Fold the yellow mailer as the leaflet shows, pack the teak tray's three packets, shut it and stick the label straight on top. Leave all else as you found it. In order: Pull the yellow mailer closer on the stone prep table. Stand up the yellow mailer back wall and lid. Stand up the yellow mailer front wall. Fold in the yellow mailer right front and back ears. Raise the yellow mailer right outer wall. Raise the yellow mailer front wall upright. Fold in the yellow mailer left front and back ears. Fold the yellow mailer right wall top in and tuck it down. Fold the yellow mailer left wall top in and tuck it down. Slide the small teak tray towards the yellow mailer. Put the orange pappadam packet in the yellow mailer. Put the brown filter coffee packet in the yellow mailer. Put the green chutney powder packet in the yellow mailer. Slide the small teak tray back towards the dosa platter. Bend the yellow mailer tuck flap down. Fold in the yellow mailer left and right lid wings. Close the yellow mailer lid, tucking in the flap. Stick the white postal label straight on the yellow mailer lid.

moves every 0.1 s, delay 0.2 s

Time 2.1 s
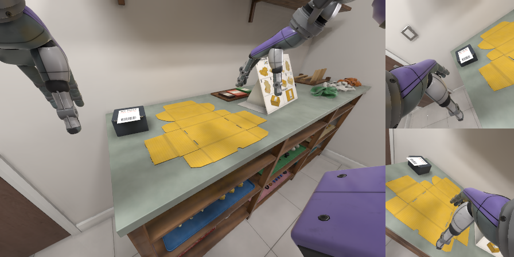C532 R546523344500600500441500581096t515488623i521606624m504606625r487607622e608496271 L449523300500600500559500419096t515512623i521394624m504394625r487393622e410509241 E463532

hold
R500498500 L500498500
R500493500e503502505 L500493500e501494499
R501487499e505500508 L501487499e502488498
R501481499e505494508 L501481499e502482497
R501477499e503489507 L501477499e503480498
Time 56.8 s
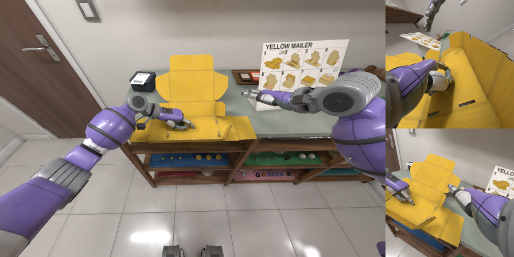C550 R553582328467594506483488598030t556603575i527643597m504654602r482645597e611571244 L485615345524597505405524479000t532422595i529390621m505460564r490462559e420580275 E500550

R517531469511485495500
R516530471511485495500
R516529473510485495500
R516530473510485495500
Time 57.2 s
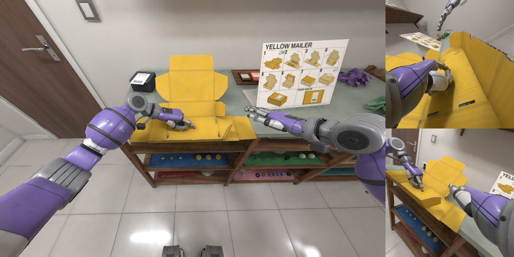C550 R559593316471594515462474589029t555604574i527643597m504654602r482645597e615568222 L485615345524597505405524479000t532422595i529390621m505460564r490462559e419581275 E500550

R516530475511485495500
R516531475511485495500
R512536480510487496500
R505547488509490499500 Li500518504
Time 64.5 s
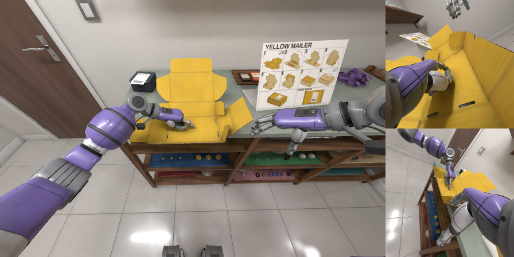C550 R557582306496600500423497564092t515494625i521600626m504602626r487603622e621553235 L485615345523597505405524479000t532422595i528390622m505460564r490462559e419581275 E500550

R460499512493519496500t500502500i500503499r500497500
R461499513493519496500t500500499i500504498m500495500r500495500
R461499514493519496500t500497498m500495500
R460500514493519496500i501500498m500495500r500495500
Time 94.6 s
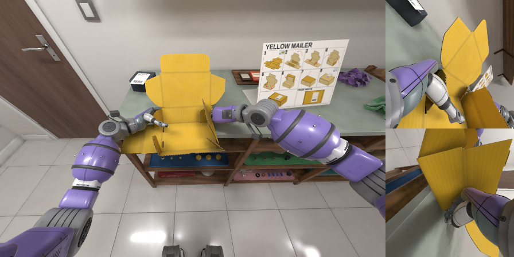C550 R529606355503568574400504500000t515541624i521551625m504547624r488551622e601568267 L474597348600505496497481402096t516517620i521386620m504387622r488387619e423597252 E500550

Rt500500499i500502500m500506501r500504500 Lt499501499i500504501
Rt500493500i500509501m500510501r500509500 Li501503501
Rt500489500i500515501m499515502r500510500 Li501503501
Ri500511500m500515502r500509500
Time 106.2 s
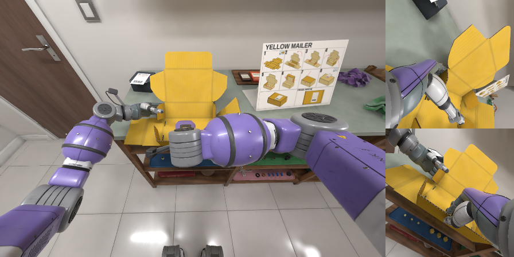C550 R491601320499599510496490599000t517539625i524551626m505552624r487550622e568559294 L470594356600505494498449414096t515518620i521387620m504387622r488387619e417589263 E500550

R500499507486500500500 L500501490508500499500
R500499506487500500500t500526488i495486494r501495498 L500501490507500500500
R500499506488500500500 L500501491507500500500
R499500506489500500500 L500501491507500500500i500501501
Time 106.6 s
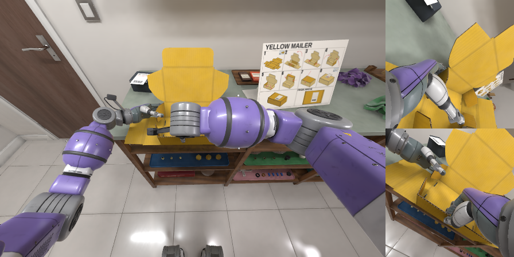C550 R491600323500600492497508600000t516539624i523552626m505552624r487551622e567557295 L470594353600505495497458409096t515518620i521387620m504387622r488387619e418591258 E500550

R500500506490500500500i499483493 L501501492506500499500
R500500505492500500500e497495503 L500501494504500499500
R501500503495501500500 L500501497502500500500i500502501r500501500
Ri497486494 Li500502501r500502500
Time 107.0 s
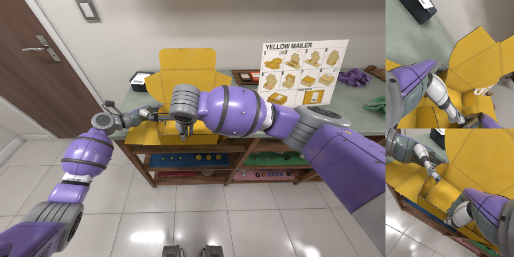C550 R491600324500597478496522597000t516538625i523551626m505552624r487550622e566556296 L470594349600505495497466406096t515518620i521387620m504387622r488385618e418594254 E500550

R500501500499500500500 Lr500503501
Li500502501
Lr500503501
R500501501t502532485i498483492m500496498r502495498
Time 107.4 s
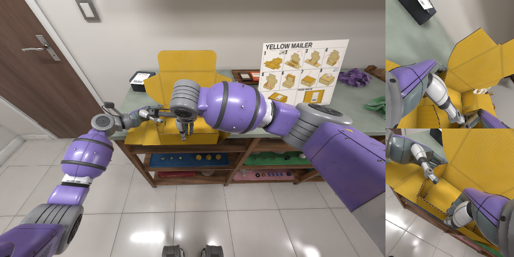C550 R491600324500597476496524597000t515538625i521551626m505551624r487550622e566555297 L470594349600505495497466406096t515518620i521388621m504387622r487386618e418594254 E500550

R500501502t504541476i497476487m500493496r502493497 L500500498502500500500
R500500503t505543475i497475487 L499501498504500500500i500501500r500503501
R500500504r501493496 L499502498505500499500
R500500505 L499503498506500499500
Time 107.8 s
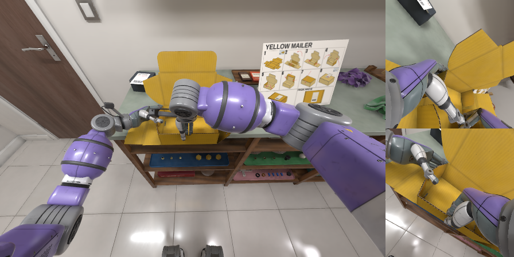C550 R491600325500597476496524597000t515538624i521550626m504551623r487550622e566555297 L470594349600505496497469405096t515518620i521389621m504387622r487386618e418594253 E500550

Rt505543474 L500504498507500500500
L500504499507500500500r501504501
L500504499507500500500i500499500
L500504499507500500500r501503501
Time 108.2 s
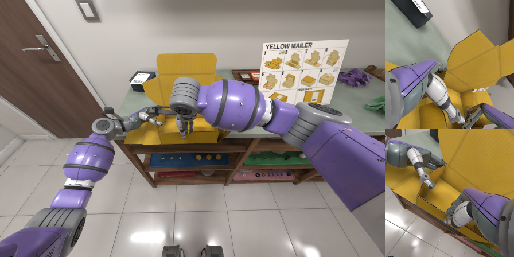C550 R491599326500597476496524597000t515538624i521550626m504551623r487550622e566555297 L470596348600505496497478402096t515518620i521389621m504387622r487387618e421596252 E500550

L500504499507500500500
Rt503533483i498481491m500495498r502495498 L500504499506500499500
Rt501512496i499493497m500498499r501498499 L501503499i500502500
Rt500499500i501500500m500501500r500501500 L501503499501500500500
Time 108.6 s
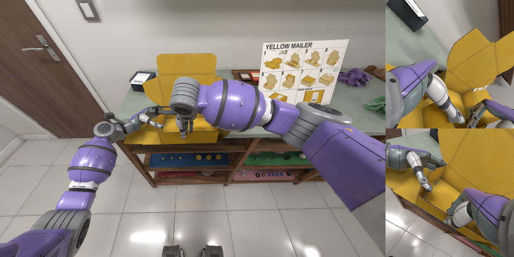C550 R491599326500597476496524597000t515538624i521551626m504551624r487550622e566555297 L470597348600505497497488401096t518518620i521387620m504387622r488389618e423597251 E500550

Rt500499500i501501500m500501500r499501500 Lt496500499i500502500r500500501
Rt500499500i500502500m500502500r499502500
Rt500500499i500503500m500503500r500503500 L500502500t495501499
Rt500497499i500507500m500507500r500507500 Lt494501500i500501501r500499499
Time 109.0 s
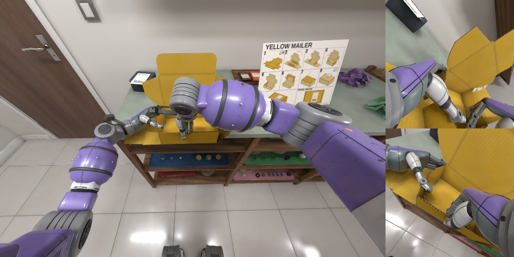C550 R491600326500597476496524597002t515535625i522552626m504552624r487551622e566555297 L470597348600505497497488401096t518518620i521388620m504387622r488388619e424597251 E500550

Rt500491499i500514500m500512501r501511500 Lt493501500
Rt500490500i500511500
Rt500496500m500506501r500508500 Lt493498500
Rt500501500m500502501r500504500
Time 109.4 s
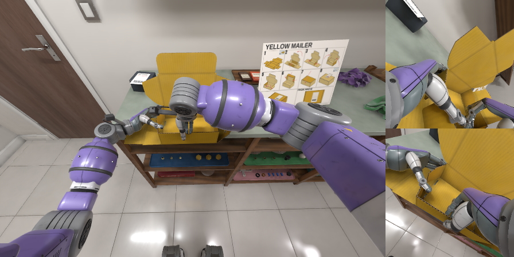C550 R491600326500597476497524597021t515527624i521564626m504563624r487562622e566555297 L470597348600505497497488401096t517521619i521388620m504387622r488387618e423597251 E500550

Lt493497500
R500497500t500499500i499502499m500502500r500503500 Li499501501
R501486500i499502500m500502500 Lt492498500
R502473500i500503500m500503500r500503500
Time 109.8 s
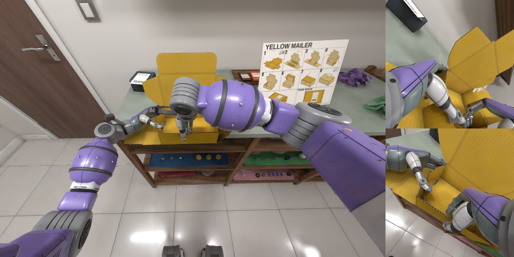C550 R491599326500597476497524597023t515528624i521566625m504566625r487566622e566555297 L470597348600505497497488401096t517519619i521388621m504387622r488387618e423597251 E500550

R505465500501499500500t500497500i500503500m500503500r500503500
R509465499502497500500i500503500m500503500
R519468497504493500500t500495500i500504500m500504500r500504500e521482499 Li500502500
R528472496505490500500t500497500e532483494 Lt492498499
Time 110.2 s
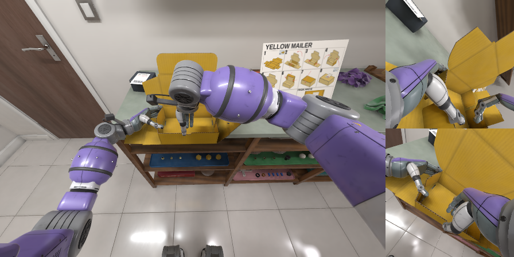C550 R493587326500597477495523597030t515525624i521569625m504569625r487570622e567549298 L470597348600505497497488401096t516519619i521387621m504387622r488387618e423597251 E500550

R534474495506488501500t500495500i500505500m500505500r500505500
R535475495507486501500t500497500i500502500m500502500r500502500
R535478495507484502500t500495500i500505500m500505500r500505500 Lt492499500
R536480496507483502500t500497500i500502500m500502500r500502500
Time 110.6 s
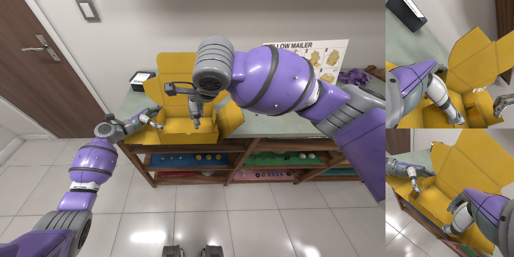C550 R505576324502599486479514597039t515520624i521574625m504574625r487575622e582544294 L470597348600505497497488401096t515518619i521389621m504387622r488387618e423597251 E500550

R536484498507482503500t500495500i500505500m500505500r500505500
R533487499507482504500t500498500i500502500m500502500r500502500
R532489500506482504500t500496500i500504500m500504500r500504500 Li499501501
R531490500506482504500t500498500i500502500m500502500 Lt492498500
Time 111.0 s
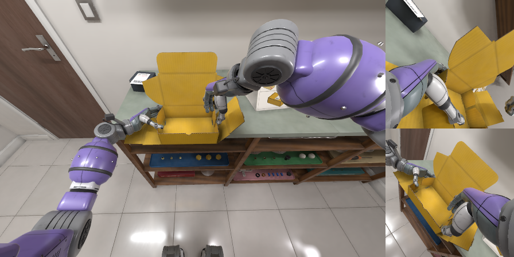C550 R519569323500600498455502589048t515515624i521578625m504579625r487579622e600542282 L470597348600505497497488401096t515519619i521388620m504387622r488387618e423597251 E500550

R532491501506482505500t500496500i500504500m500504500r500504500
R532493501506482505500t500498500i500502500m500502500r500502500
R533496504506481505500t500496500i500504500m500504500r500503500
R535500508505481505500t500498500i500502500m500502500
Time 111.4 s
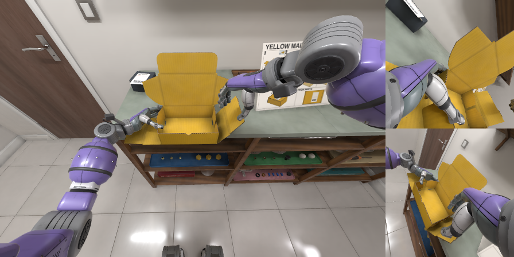C550 R534565323492599507431490572055t515512624i521582625m504582625r487583622e613540266 L470597348600505497497488401096t515518619i521388621m504387622r488387618e423597251 E500550

R538507514505482506500t500497500i500503500m500503500r500503500e514496472
R541513519504481506500 Lt492499500
R542518522504481506500 Li500502500
R542520523504481507500t500498500i500501500m500501500r500502500
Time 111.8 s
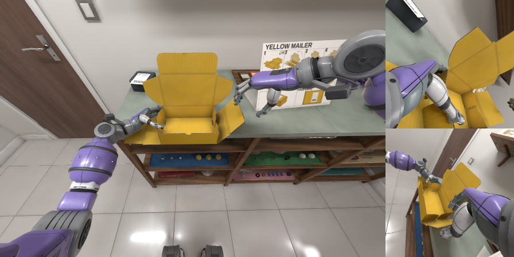C550 R547567328483598510418481554061t515509624i521585625m504585625r487585622e619539255 L470597348600505497497488401096t515519619i521388621m504387622r488387618e423597251 E500550

R542521524503481507500i500501500m500501500 Lt492497500
R540522523503481507500t501498500i500502500m500502500
R533527520503482508500 Lt492496500
R525534516503483509500t500498500i500502500m500502500r500502500 Li501500500
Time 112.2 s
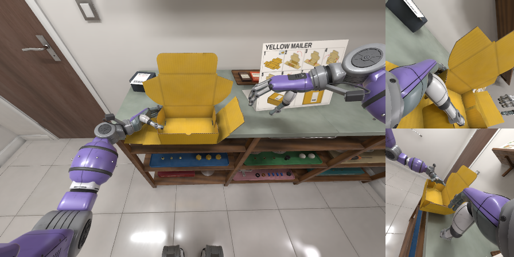C550 R564575338470595508410469529064t515507624i521586625m504586625r487587622e616545259 L470597348600505497497487401096t515519619i521389621m504387622r488387618e423597251 E500550

R514542512503485510500 Lt492497500
R505544507502487510500 Lt492498500
R500531503501491506500 Li500500501
hold
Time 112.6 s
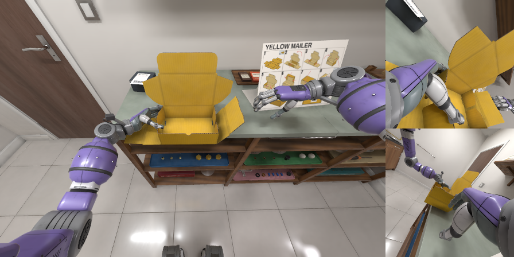C550 R571590342455589504411455509067t515506624i521588625m504588625r487589622e606555270 L470597348600505497497487401096t515518620i522388620m504387622r488387618e423597251 E500550

R499501501
Lt492499500
R499500501500500500500 Li499502501
R500500500
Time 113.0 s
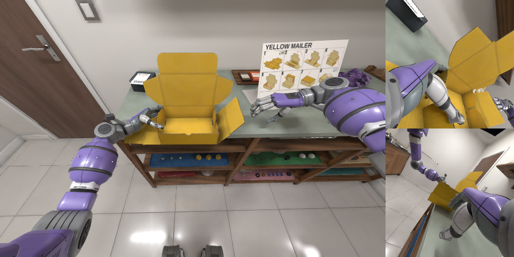C550 R570593343453588503412453506067t515506624i521588625m504588625r487589622e604556273 L470597348600505497497487401096t515519620i522387621m504387622r488387618e423597251 E500550

hold
Li500502500
R496500500 Lt492495501i500504501m500501501r500500501
R487498499500499501500e503499497 L500502501
R480496497t500499500i500501500m500501500 Lt496496501i500502501m500502501r500501501
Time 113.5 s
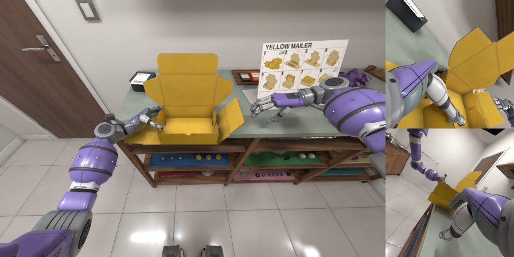C550 R570593343453588503412453506067t515506624i521588625m504588625r487589622e604556272 L470597348600505497497487401096t515520619i521388621m504387622r488387618e423597251 E500550

R477496496500499501500 L499502501t496496501m500501500
R476496496500498502500r500501500 L499501502t498496501i500501500m500502500r500504502
R476496497 Lt499490503i500504501m500504501r499506502
R479496498500499502500 L500501502t499483504i500508502m500505501
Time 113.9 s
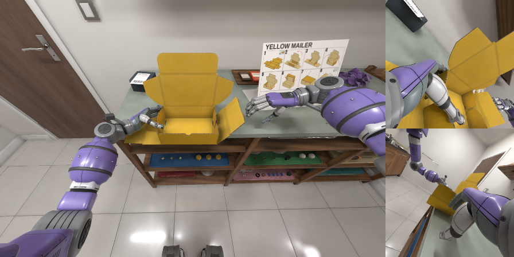C550 R562592341452588502412452504069t515505624i521589625m504589625r487589622e605556271 L470597348600505497497487401096t516518620i521389621m504389623r488388619e423597251 E500550

R489498498 Lt499477504i500511503m500507501r500504501
R496500499 L500501500501501500500t498482503i500509503
Li500507503m500505502r500505502
Lt499511499i500499501m500506501r500507500
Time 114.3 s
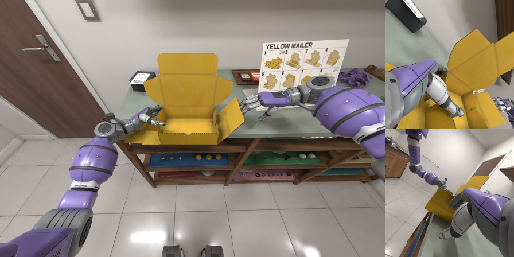C550 R556590340450587502413450503069t515505624i521589625m504589625r487590622e605557270 L470597349600505497497488401087t517499624i521398623m504395624r488394621e424597252 E500550

Lt499515499i500500502m500500501r500502500
Lt500519497i500491498m500492499r500493498
Lt500513496i500490496m500489498r500490498
Li501490495r500493498
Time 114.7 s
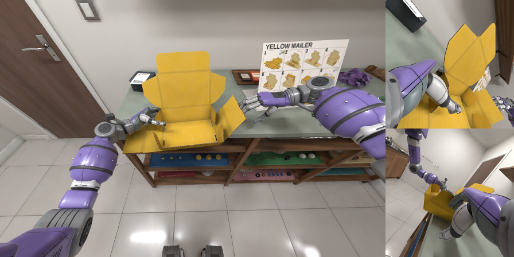C550 R556590340450587502413450503069t515505624i521589625m504589625r487590622e605558270 L470597348600505496497489401092t515506624i521399625m504399625r488398622e424597252 E500550

Li501493496
Li501492495
Li501492495
Li501493495
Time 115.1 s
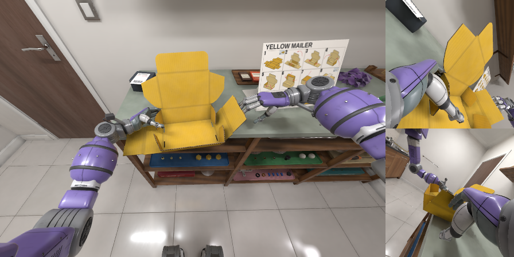C550 R556590340450587502413450503069t515505624i521589625m504589625r487590622e605558270 L470597348600505496497489401096t515516621i521390623m504389623r488390620e424597252 E500550

Li500495496
Li500495496
R505498500 Lt500502499i500495494m500498499r500498499
R518492499500500499500 Li501493493
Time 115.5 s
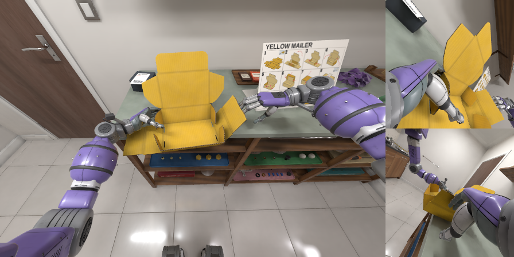C550 R556590340450587502413450503069t515505624i521589625m504589625r487590622e605558270 L470597348600505496497489401096t515517621i521386621m504389623r488389620e424597252 E500550

R527485499500502497500t500503500i500497500m500497500r500497500 L500500500499499500500i501496495r500498499
R520480497499507492500t500508500m500498500 L500498499495498500500i500503502
R507478495498510488500t500501500i500499500m500499500r500499500 L500497498491498500500i499507506
R498478494498511486500t500502500i500499500m500499500r500496500e519478483 L499497498489497500500i499508506
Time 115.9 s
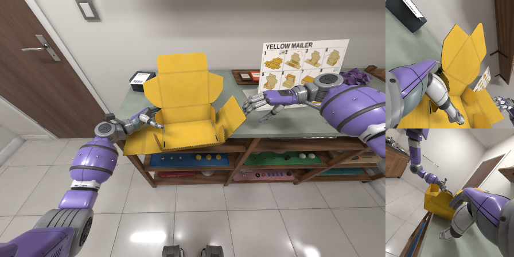C550 R563587340453588503412453505066t515506624i521587625m504588625r487588622e608554268 L470597349600505497497487401096t515518620i522380615m504387622r487387619e423597251 E500550

R496479494498511487500t501513499i500492500m500495500r500494500 L499497499488497499500i500506504
R495479495498512487500t500503500i500497500m500497500r500497500 L499497499488497499500i500503501
R493479494498513487500t500504500i500495500m500495500r500495500 L499496500489497500500i500501500
R490480494498514487500i500497500m500495500 L499497500489497500500i500499499
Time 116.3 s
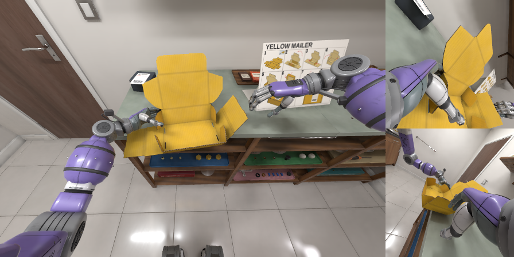C550 R563578338471596506407470521053t515515624i521582625m504584625r487583622e615545262 L470596348600504500501472404096t515519620i521389621m504387622r487387618e419596250 E500550

R486482493497515488500t500503500i500495500m500495500r500495500 L499497500489497500500
R480486492497516490500i500496500m500495500r500496500 L499497500489497500500
R474491490497517493500t500510499i500494499 L499497501489497500500
R467497489498518496500t500499500i500499500m500499500 L499497501489497499500
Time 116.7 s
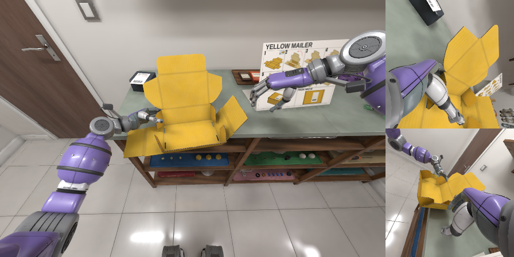C550 R559570335490599506409489540047t515516624i521578626m504579625r487579622e617540260 L469594348600504504505457410096t515518620i521388621m504387622r487387618e415594250 E500550

R462501489498519498500t500502500i500498500m500499500r500498500 L499498501490498499500
R459504488498520499500t500507499i500494499m500496499 L500499500494499500500
R458505488498520500500t500501500i500498500m500497500r500498500
R458505488498520500500t500505500i500497500m500498500e486502522 L500500500
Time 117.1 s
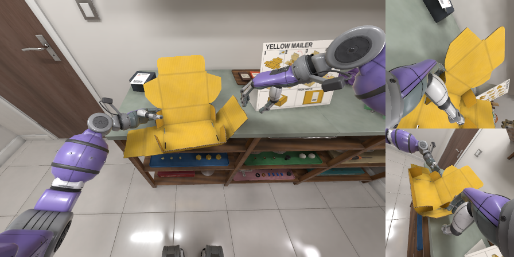C550 R546569331498600505422496562041t515520624i521575625m504576625r487576622e615539263 L469593349600504507508444417096t515518620i521388621m504387622r487387618e413592251 E500550

R459504488498520500500t500497501i500502501r500499500
R459504489498520500500r500499500
R458507487499520500500i500501500m500499500r500498500 L500500500
R456511484501519501500t500499500
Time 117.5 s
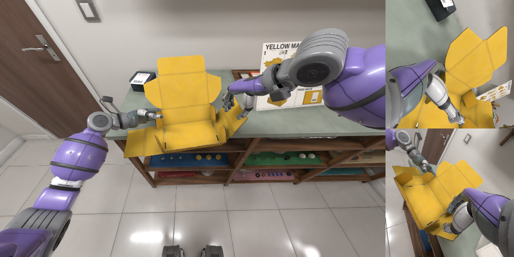C550 R529572326499600502443498582035t515523624i521572625m504574625r487574622e608541274 L469593349600504507508444417096t515518620i521388621m504387622r487387618e413592251 E500550

R455517479503519501500i500499500m500499500
R456525476506517502500m500499500
R458529473508515502500t500501500m500501500e452527524
R460530473509514503500t500506499i500497499m500499500
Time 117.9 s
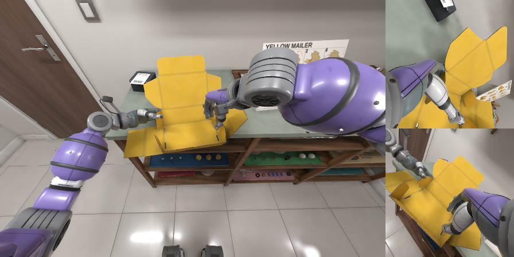C550 R511577319499600505467495594036t515521624i521572625m504573625r487573622e591549287 L469593349600504507508444417096t515518620i521388621m504387622r487387618e413592251 E500550

R464526476508512503500t500501500i500499500
R478516484505507502500
R493505495
Ri500501500
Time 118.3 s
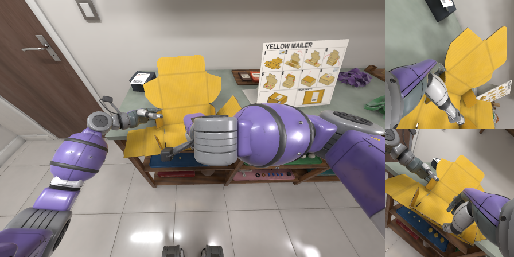C550 R496588309497599516484484597032t515524624i521570625m504572625r487572622e573560292 L469593349600504507508444417096t515518620i521388621m504387622r487387618e413592251 E500550

R501500501500500500500
hold
R500500500
R501503500m500501500r500498500
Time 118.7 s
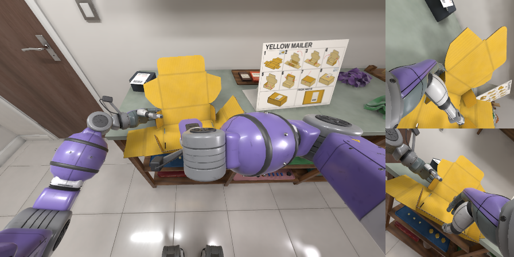C550 R495589309497598517485483597034t515523624i521571625m504571625r487572622e573560292 L469593349600504507508444417096t515518620i521388621m504387622r487387618e413592251 E500550

R503512502502499500500t501508499i500496499m500499500
R505520504504498500500t500503500i500497500m500497500r500496500
R504521505505498501500t500504499i500498500m500499500
R502520504505499501500t499498500i500501500r500499500e508506493
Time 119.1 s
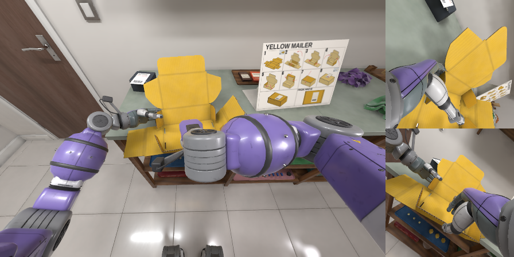C550 R496592309497598519485481597029t515526624i521570625m504571625r487571622e575562291 L469593349600504507508444417096t515518620i521388621m504387622r487387618e413592251 E500550

R500517503505500501500t500501500i500497500m500496500r500497500e504505495
R499514502504500501500t500505500m500498500
Rt501515496i500492498m500496499
R500503501t500500501i500498500m500498500
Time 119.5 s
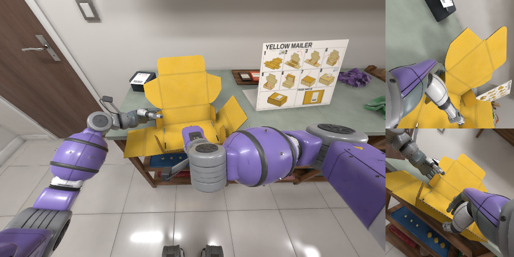C550 R497599311496597526484474595026t515527624i521568625m504568625r487567622e578564288 L469593349600504507508444417096t515518620i521388621m504387622r487387618e413592251 E500550

Rt500503500i500497500m500498500
R500500500t499492502i500504501m500501501r500499500
Rt500501501i500497501m500496501r500494500
Rt500502501
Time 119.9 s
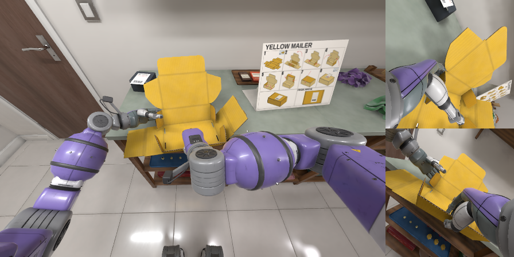C550 R497601311495596527484473595017t515533624i521564625m504566625r487566622e578565288 L469593349600504507508444417096t515518620i521388621m504387622r487387618e413592251 E500550

Ri500495500m500495500r500494500
Rt500505500i500493500m500494500r500494500
Rt500505500i500494500m500494500r500494500
Rt500505500i500494500m500494500r500494500
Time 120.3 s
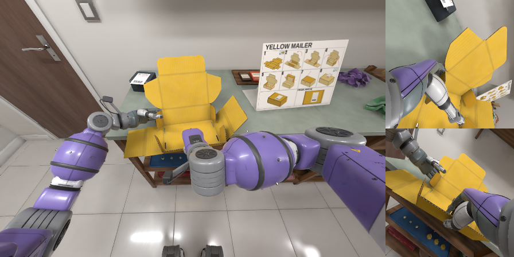C550 R496601311495596527484473595012t515534625i521560626m504561626r487559622e578565288 L469593349600504507508444417096t515518620i521388621m504387622r487387618e413592251 E500550

Rt500505500i500493500m500494500r500495500
Rt500502500m500494500
Rt501510496i499495497m500498498r501497499
Rt502520491i499491495m500497497r501496498
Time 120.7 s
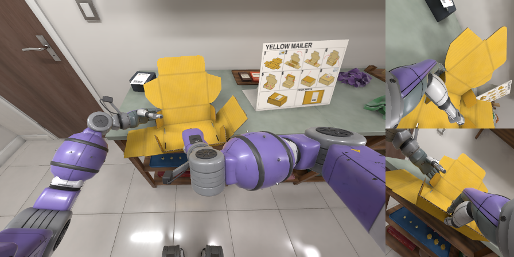C550 R496601311495596527484473595001t515538625i521554626m504554626r487553622e578565288 L469593349600504507508444417096t515518620i521388621m504387622r487387618e413592251 E500550

Rt503528487i499488493m501496496r501495498
Rt503526488i499487494m501495497r501496498
hold
Rr501495498
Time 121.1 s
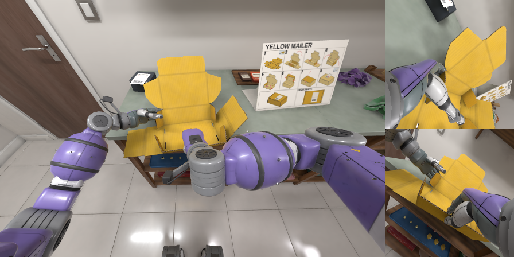C550 R496601311495596527483473595000t516540624i521553625m505553624r488552622e578565288 L469593349600504507508444417096t515518620i521388621m504387622r487387618e413592251 E500550

R500500501r500496498 L501500501499500500500
R499500504500502500500 L502500506496500500500
R498500507500503500500 L503500512495500500500
R496500509500504500500 L503501515496502500500
R495500510499505500500 L503501515499504500500
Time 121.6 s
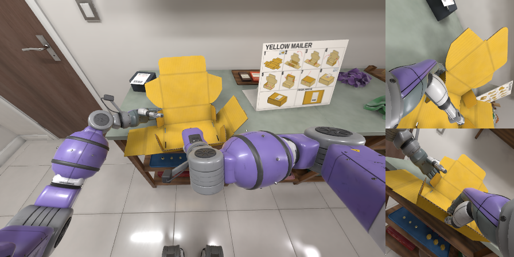C550 R496601313496596527485473595000t516540624i521553625m505553624r487552622e577565288 L469593351600504506508441420096t515518620i521388621m504387622r487387618e414591254 E500550

R495499513497505500500 L502500514502505500500
R495498515494505500500 L502499512504505500500
R495498516492505500500 L503499509505505500500
R495498516490505500500e490493508 L503499506506504500500
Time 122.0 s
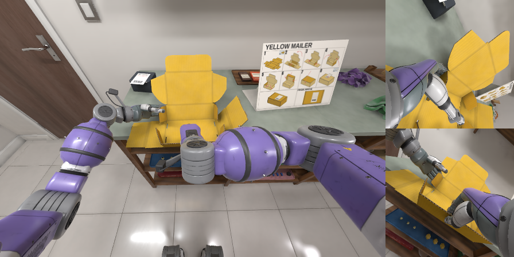C550 R494600318498597523491477597000t516540624i521553625m505553624r487552621e573565290 L470594356600504500502442419096t515518620i521388620m504387622r487387618e417589262 E500550

R496498515489504500500 L503500503507504500500
R497497514489503500500 L501501500507503500500
R498498511488502499500 L500501495507501500500i500501501
R499498509488501499500 L500501491507500500500
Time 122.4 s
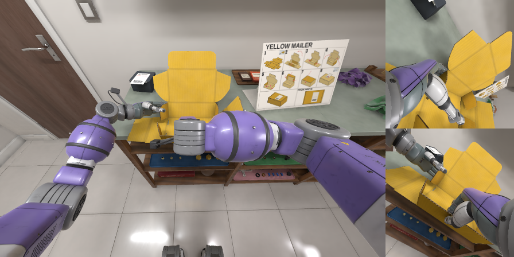C550 R493600323499600508497492600000t516540624i521553625m505553624r487552621e569562292 L471593358600504494497450414096t515518620i521387620m504387622r487387618e419588264 E500550

R500499507488500500500 L500500490507500500500i500502501
R500499507488500500500 L501501490506500500500
R500499507489500500500 L501501491506500499500
R500499506490500500500 L501501492506500499500i500501500r500502501
